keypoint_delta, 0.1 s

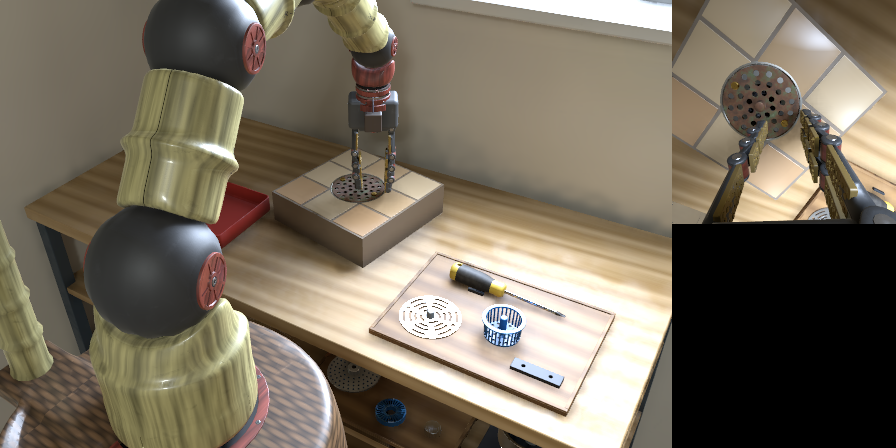R 48 741 1209, 0 100 1, 100 0 -4, 43. Base. Camera 849, -2 57 82, 100 3 0

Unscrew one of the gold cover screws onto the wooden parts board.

R500509500524500501472500498
